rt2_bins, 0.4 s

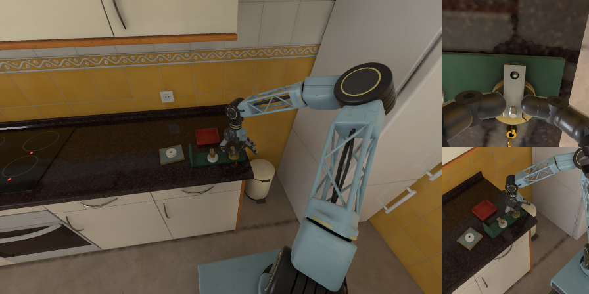R 712 -2 38, 1 -1 -100, -2 -100 0, 14, tips 0 -22 158, 30 121 161, 0 16 160, -30 117 163. Camera 21 189 763, 71 -12 -70, -17 -99 0

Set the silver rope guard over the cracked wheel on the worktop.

0 128 128 138 128 128 128 255 128 131 127 128 126 129 128 125 127 128 125 130
